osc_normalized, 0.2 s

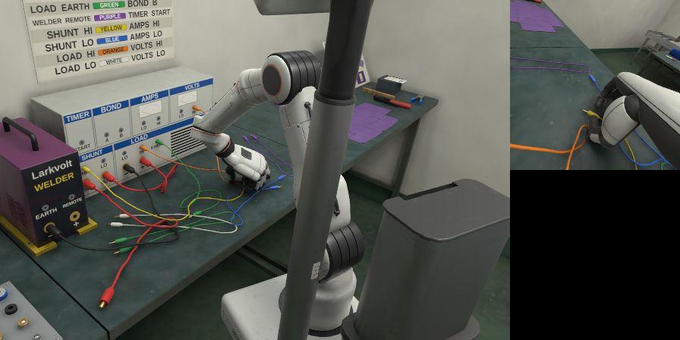R 596 -94 -1, 28 -14 -95, -45 -90 0, 9, tips 24 45 154, 25 89 157, 9 62 105, -14 57 94, -31 55 85. Base. Camera -440 486 717, 75 -44 -49, -47 -88 8

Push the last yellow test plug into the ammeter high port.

[-0.023, -0.033, -0.008, 0.000, 0.000, 0.000, 0.87, 0.000, 0.000, 0.000, 0.000, 0.000, 0.000, 0.000, 0.000, 0.000, 0.000, 0.000, 0.000, 0.000, 0.000, 0.000, 0.000, 0.000, 0.000]
